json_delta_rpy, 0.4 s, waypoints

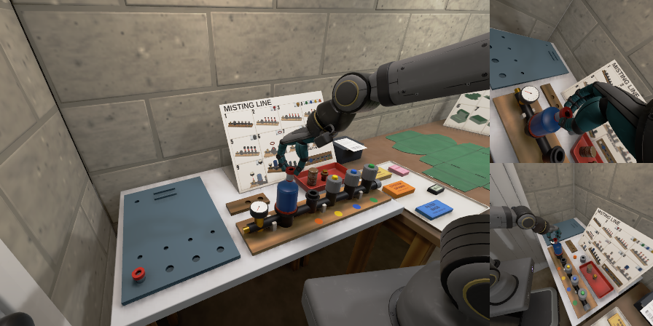R 356 170 1007, 0 1 -100, 79 61 1, 18, tips 13 24 104, 20 55 105, 5 55 105. Camera -81 320 1283, 86 -8 -50, -11 -99 -3

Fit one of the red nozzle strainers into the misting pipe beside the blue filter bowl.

{"arm": {"position": {"x": 26.8, "y": -75.9, "z": -39.2}, "rotation": {"roll": -0.5, "pitch": 0.0, "yaw": -0.1}, "grip": 0.04, "thumb": {"thumb_x": 0.9, "thumb_y": 11.0, "thumb_z": -2.9}, "index": {"index_x": -1.0, "index_y": -5.4, "index_z": -1.2}, "middle": {"middle_x": -0.1, "middle_y": -5.5, "middle_z": -2.0}}}
